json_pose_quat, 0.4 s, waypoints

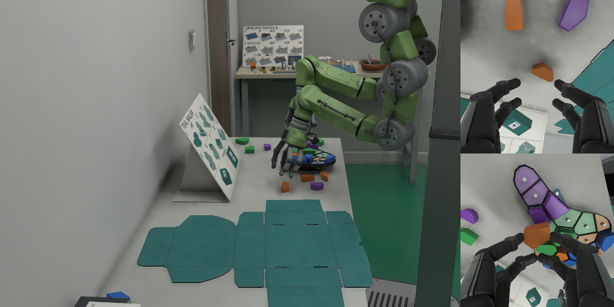R 416 -105 105, 9 21 -97, -94 35 -1, 37, tips 18 -27 146, 18 27 147, -18 8 141, -18 -8 141. L 390 178 70, 29 23 -93, -63 78 0, 54, tips 18 35 147, 18 -35 147, -18 -35 147, -18 35 147. Base. Camera -133 1894 769, 36 -87 -34, -93 -37 -3
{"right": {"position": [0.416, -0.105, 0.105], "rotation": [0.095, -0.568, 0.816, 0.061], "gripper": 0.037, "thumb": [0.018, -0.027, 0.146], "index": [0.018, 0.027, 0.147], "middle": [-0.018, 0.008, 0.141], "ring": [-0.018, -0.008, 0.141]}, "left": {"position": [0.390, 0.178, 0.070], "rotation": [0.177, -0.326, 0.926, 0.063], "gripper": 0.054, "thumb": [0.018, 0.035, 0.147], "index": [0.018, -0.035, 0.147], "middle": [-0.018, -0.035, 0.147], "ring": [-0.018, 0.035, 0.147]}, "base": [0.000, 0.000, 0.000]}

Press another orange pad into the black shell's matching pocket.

{"right": {"position": [0.345, -0.039, 0.099], "rotation": [0.094, -0.568, 0.815, 0.066], "gripper": 0.022, "thumb": [0.018, -0.012, 0.142], "index": [0.018, 0.005, 0.140], "middle": [-0.018, 0.007, 0.141], "ring": [-0.018, -0.007, 0.141]}, "left": {"position": [0.390, 0.192, 0.054], "rotation": [0.197, -0.311, 0.927, 0.066], "thumb": [0.018, 0.034, 0.146], "index": [0.018, -0.034, 0.147], "ring": [-0.018, 0.034, 0.147]}}
